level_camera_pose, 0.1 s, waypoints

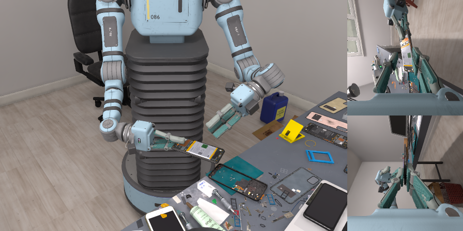R 17 527 693, 96 1 -28, -1 100 0, 5. L 122 477 705, -75 54 -39, 39 83 40, 35. Camera 568, 0 53 85, 100 0 0
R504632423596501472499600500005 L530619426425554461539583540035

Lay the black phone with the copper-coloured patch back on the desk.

R504632423596500472500600500000 L527618420447582480558552562082
